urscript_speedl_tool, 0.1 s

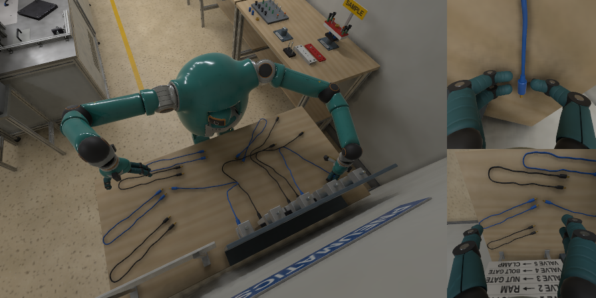R -337 719 252, 0 100 0, 92 0 40, 126, tips 0 -75 146, 12 74 147, -12 74 147. L 583 972 362, 13 99 -11, 66 0 76, 26, tips 0 22 130, 12 -21 131, -12 -21 130. Base. Camera 974, 2 88 47, 100 -2 0

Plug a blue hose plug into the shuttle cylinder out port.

speedl(in_tool([0.000, 0.000, 0.000, 0.00, 0.00, 0.00]), a=5) # right
rq_move(0) # right
set_thumb([0.000, 0.000, 0.000]) # right
set_index([0.000, 0.000, 0.000]) # right
set_middle([0.000, 0.000, 0.000]) # right
speedl(in_tool([0.000, 0.000, 0.000, 0.00, 0.00, 0.00]), a=5) # left
rq_move(216) # left
set_thumb([0.000, -0.057, 0.000]) # left
set_index([0.000, 0.046, -0.004]) # left
set_middle([0.000, 0.054, -0.003]) # left
set_base([0.000, 0.000, 0.00])
